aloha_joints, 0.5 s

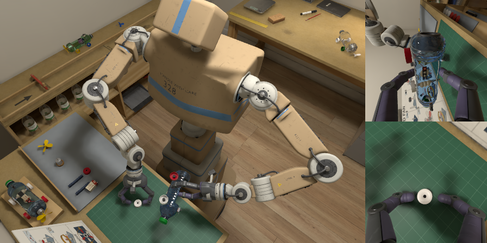R joints 84 -2 -110 76 -47 -22 -140, 474 29 6, 41 28 -87, 56 -83 0, 44, tips 0 -30 130, 0 30 131. L joints 52 71 -87 119 0 13 56, 380 160 132, 40 -88 -27, -11 25 -96, 45, tips 0 33 146, 0 -28 146. Torso joints 538. Base. Camera 710 410 1087, -50 -34 -79, -56 83 0
[0.907, 1.235, -1.524, 2.078, 0.005, 0.223, 0.984, 0.35, 0.000, 0.033, 0.146, 0.000, -0.028, 0.146, 1.474, -0.041, -1.920, 1.325, -0.824, -0.384, -2.442, 0.35, 0.000, -0.030, 0.130, 0.000, 0.030, 0.131, 0.538, 0.000, 0.000, 0.000]

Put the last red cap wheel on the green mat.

[0.906, 1.236, -1.524, 2.080, 0.006, 0.222, 0.984, 0.24, 0.000, 0.018, 0.142, 0.000, -0.004, 0.138, 1.611, 0.121, -1.826, 1.624, -1.024, -0.412, -2.216, 0.35, 0.000, -0.030, 0.130, 0.000, 0.030, 0.131, 0.538, 0.000, 0.000, 0.000]
